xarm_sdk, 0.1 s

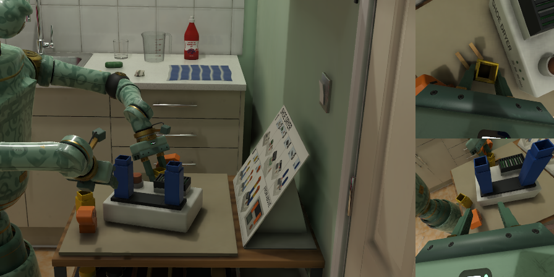R 497 -306 175, 9 76 -64, 99 -12 0, 57. L 587 10 53, 36 -32 -88, -66 -75 0, 40. Base. Camera 881 -1621 794, -8 93 -35, 99 10 2
right.set_servo_cartesian([497.4, -306.4, 174.8, -179.8, -50.2, 83.1])
right.set_gripper_position(443)
left.set_servo_cartesian([586.8, 9.6, 53.3, 179.9, -28.8, -41.1])
left.set_gripper_position(312)
base.move(0.0, 0.0, 0.0)

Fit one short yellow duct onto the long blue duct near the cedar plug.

right.set_servo_cartesian([497.4, -306.3, 174.8, -179.8, -50.2, 83.1])
left.set_servo_cartesian([586.4, 9.2, 53.7, 179.9, -28.9, -41.1])
left.set_gripper_position(235)
base.move(0.1, -0.1, 0.0)
